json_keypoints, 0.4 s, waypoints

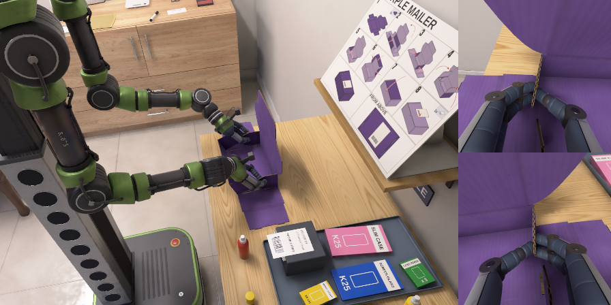R 534 -94 43, 71 -5 -70, -7 -100 0, 0, tips 0 -7 141, 12 8 145, -12 7 143. L 543 141 39, 70 -5 -71, -7 -100 0, 0, tips 0 7 144, 12 -6 145, -12 -8 148. Base. Camera 328 -877 945, 10 72 -68, 98 -20 -8
{"right": {"points": [448.6, -88.5, 127.3, 534.4, -84.3, 43.0, 533.1, -104.3, 43.0], "thumb": [0.0, -6.8, 141.4], "index": [11.5, 8.1, 144.6], "middle": [-11.5, 7.0, 143.4]}, "left": {"points": [458.9, 147.2, 124.4, 542.8, 131.4, 39.4, 544.2, 151.4, 39.4], "thumb": [0.0, 6.6, 144.4], "index": [11.5, -6.2, 145.0], "middle": [-11.5, -7.7, 147.8]}, "base": [0.0, 0.0, 0.000]}

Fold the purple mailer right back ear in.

{"right": {"points": [487.3, -63.5, 126.1, 572.9, -58.8, 41.6, 571.6, -78.7, 41.6], "thumb": [0.0, 9.7, 133.0], "index": [11.5, -5.6, 138.3], "middle": [-11.5, -7.8, 136.5]}, "left": {"points": [499.9, 171.8, 123.9, 582.6, 156.1, 37.8, 584.0, 176.1, 37.8], "thumb": [0.0, -17.7, 129.9], "index": [11.5, 11.5, 136.3], "middle": [-11.5, 17.1, 133.8]}}
